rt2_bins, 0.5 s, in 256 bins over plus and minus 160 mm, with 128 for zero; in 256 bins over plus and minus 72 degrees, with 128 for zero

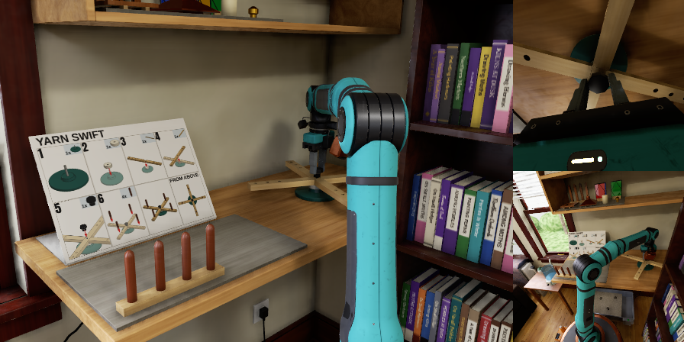R 583 -460 89, 0 0 -100, 7 -100 0, 36. Camera -299 657 481, 69 -67 -28, -69 -72 2

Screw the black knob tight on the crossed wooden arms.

0 128 128 128 128 128 93 254
